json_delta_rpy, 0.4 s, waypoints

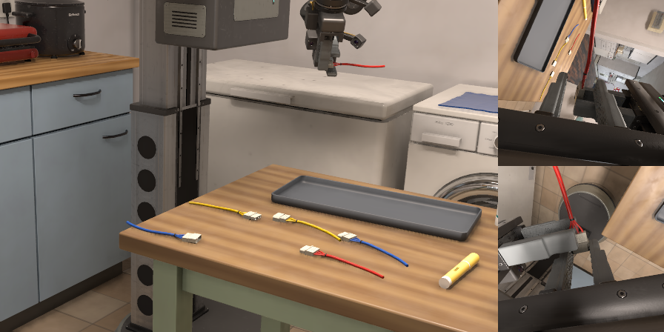R 397 -179 237, -21 30 -93, 54 -76 -37, 23. L 410 -153 232, 53 -76 -37, 21 -30 93, 36. Camera 1032 -1566 442, -48 83 -28, 86 51 4

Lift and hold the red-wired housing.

{"right": {"position": {"x": -2.3, "y": 5.1, "z": 2.1}, "rotation": {"roll": 0.3, "pitch": 0.0, "yaw": -0.3}, "grip": 0.00}, "left": {"position": {"x": -0.1, "y": -0.7, "z": -0.2}}}
